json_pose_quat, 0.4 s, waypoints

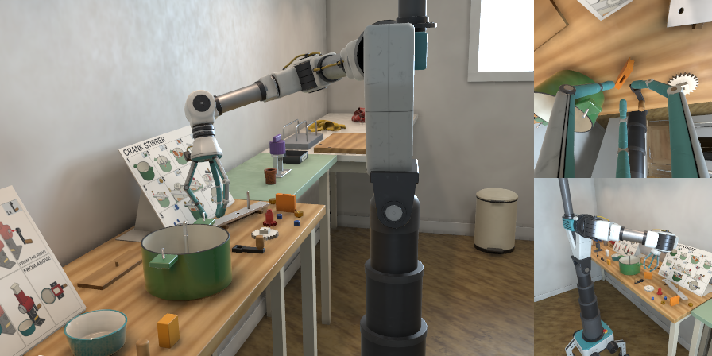R 469 -209 98, -18 30 -94, -86 -51 0, 38, tips 0 -25 199, 22 13 199, -22 13 200. Base. Camera -14 1134 542, 24 -94 -24, -97 -23 -4
{"arm": {"position": [0.469, -0.209, 0.098], "rotation": [0.085, -0.855, 0.488, 0.154], "gripper": 0.038, "thumb": [0.000, -0.025, 0.199], "index": [0.022, 0.013, 0.199], "middle": [-0.022, 0.013, 0.200]}, "base": [0.000, 0.000, 0.000]}

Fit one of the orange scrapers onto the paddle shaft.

{"arm": {"position": [0.475, -0.211, 0.048], "rotation": [0.085, -0.857, 0.484, 0.153], "gripper": 0.037, "middle": [-0.022, 0.013, 0.199]}}
